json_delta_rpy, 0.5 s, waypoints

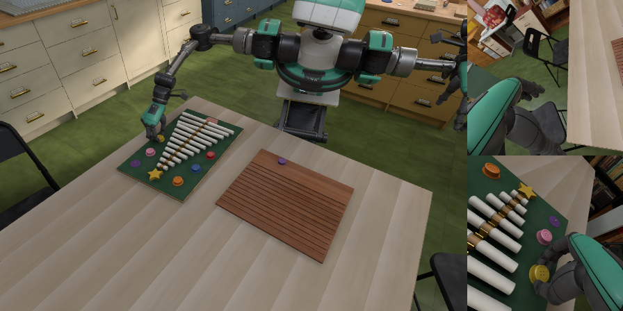R 472 -549 28, 1 0 -100, 97 -23 0, 21, tips 15 27 124, 24 62 125, 7 63 125, -10 43 56, -22 42 51. L 453 367 318, 0 0 -100, -98 -18 0, 96, tips 15 12 123, 21 -106 124, 4 -106 125, -13 -107 122, -28 -104 102. Base. Camera 1214 -52 760, -69 -17 -70, -26 97 2

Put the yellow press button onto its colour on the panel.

{"right": {"position": {"x": -0.4, "y": 1.1, "z": 3.7}, "rotation": {"roll": 0.1, "pitch": 0.3, "yaw": 0.1}, "grip": 0.30, "thumb": {"thumb_x": 0.1, "thumb_y": -3.8, "thumb_z": 0.2}, "index": {"index_x": 0.2, "index_y": 3.4, "index_z": 0.3}, "middle": {"middle_x": -0.2, "middle_y": 4.7, "middle_z": 0.2}, "ring": {"ring_x": -0.2, "ring_y": 0.3, "ring_z": -0.2}, "little": {"little_x": 0.4, "little_y": 0.0, "little_z": -0.1}}, "left": {"position": {"x": 0.7, "y": -0.4, "z": 0.1}}}
